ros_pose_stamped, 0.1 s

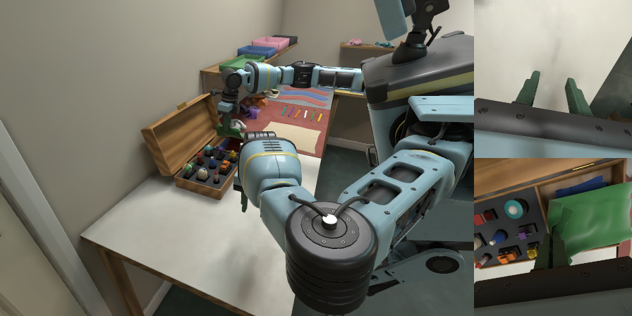R 645 -100 931, 7 3 -100, -1 -100 -3, 3. L 389 281 894, 0 1 -100, -100 -3 0, 43. Base. Camera 267 738 1374, 30 -78 -55, -93 -38 3
right_pose: {position: {x: 0.6455, y: -0.1003, z: 0.9307}, orientation: {x: -0.999, y: 0.006, z: -0.034, w: 0.016}}
right_gripper: {position: 0.0031}
left_pose: {position: {x: 0.3893, y: 0.2805, z: 0.8937}, orientation: {x: -0.719, y: 0.695, z: 0.002, w: 0.002}}
left_gripper: {position: 0.0428}
base: {forward: 0.0000, left: 0.0000, turn_left: 0.000}

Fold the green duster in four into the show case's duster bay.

right_pose: {position: {x: 0.6458, y: -0.0939, z: 0.9307}, orientation: {x: -0.999, y: 0.006, z: -0.034, w: 0.020}}
right_gripper: {position: 0.0056}
left_pose: {position: {x: 0.3894, y: 0.2802, z: 0.8938}, orientation: {x: -0.719, y: 0.695, z: 0.002, w: 0.003}}
